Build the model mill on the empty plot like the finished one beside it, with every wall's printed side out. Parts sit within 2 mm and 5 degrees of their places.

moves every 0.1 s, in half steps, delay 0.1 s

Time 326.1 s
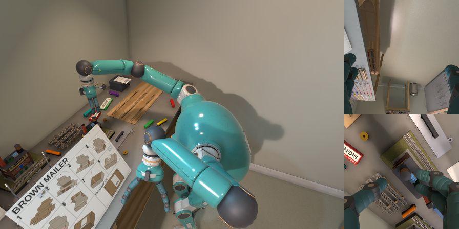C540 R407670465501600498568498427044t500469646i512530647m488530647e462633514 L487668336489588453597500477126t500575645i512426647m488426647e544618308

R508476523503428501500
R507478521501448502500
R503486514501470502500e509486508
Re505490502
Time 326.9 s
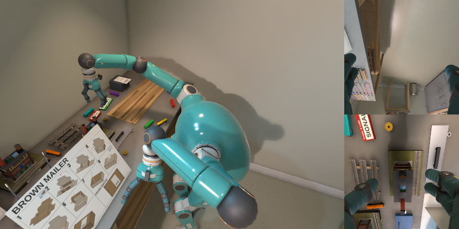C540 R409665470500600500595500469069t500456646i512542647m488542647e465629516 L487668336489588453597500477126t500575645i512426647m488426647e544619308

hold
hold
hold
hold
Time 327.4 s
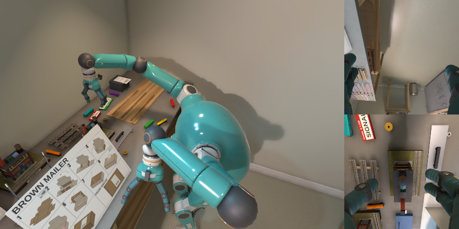C540 R409665470500600500595500469069t500456646i512542647m488542647e465629516 L487668336489588453597500477126t500575645i512426647m488426647e544619308

done
